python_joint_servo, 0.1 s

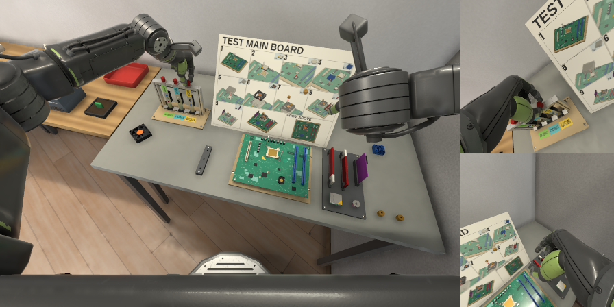R joints 123 48 -116 141 -117 106 -6, 420 -246 273, 56 9 -82, 23 -97 5, 19, tips 15 23 125, 15 70 125, 6 44 74, -10 40 66, -21 39 60. L joints 88 27 -94 65 73 -52 30, 674 143 153, 0 0 -100, -97 25 0, 0, tips 10 -37 124, 21 -58 125, 7 -45 70, -10 -42 61, -22 -41 56. Torso joints 447. Base. Head 0 56. Camera 95 -1 584, 56 0 -83, 0 -100 0
right.servo_j([2.146, 0.845, -2.028, 2.467, -2.042, 1.847, -0.111])
right.gripper.move(0.019)
right.move_thumb(0.015, 0.023, 0.125)
right.move_index(0.015, 0.070, 0.125)
right.move_middle(0.006, 0.044, 0.074)
right.move_ring(-0.010, 0.040, 0.066)
right.move_little(-0.021, 0.039, 0.060)
left.servo_j([1.539, 0.478, -1.636, 1.137, 1.269, -0.901, 0.525])
left.gripper.move(0.000)
left.move_thumb(0.010, -0.037, 0.124)
left.move_index(0.021, -0.058, 0.125)
left.move_middle(0.007, -0.045, 0.070)
left.move_ring(-0.010, -0.042, 0.061)
left.move_little(-0.022, -0.041, 0.056)
torso.move(0.447)
base.move(0.000, 0.000, 0.000)
head.move(0.000, 0.979)

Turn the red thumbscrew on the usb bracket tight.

right.move_index(0.014, 0.070, 0.125)
right.move_middle(0.006, 0.044, 0.073)
right.move_little(-0.021, 0.039, 0.059)
left.servo_j([1.538, 0.477, -1.636, 1.135, 1.270, -0.900, 0.523])
left.move_thumb(0.012, -0.053, 0.121)
left.move_index(0.021, -0.045, 0.120)
left.move_middle(0.007, -0.045, 0.069)
left.move_little(-0.021, -0.041, 0.056)
